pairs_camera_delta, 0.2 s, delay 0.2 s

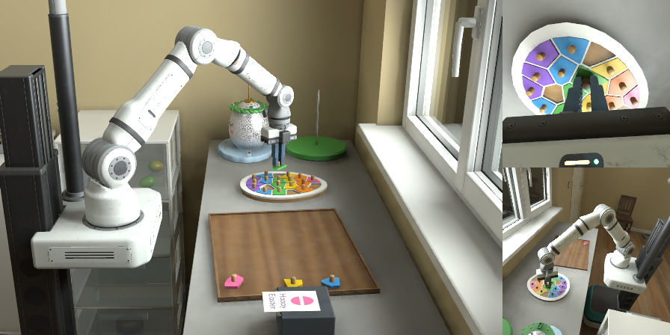R 88 -19 2128, -1 94 35, 85 -17 49, 11. Camera 809, 0 -94 -35

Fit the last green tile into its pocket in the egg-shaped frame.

position x=+4 y=+1 z=+34 rotation rx=+0.4 ry=+2.4 rz=+0.4 grip=-11
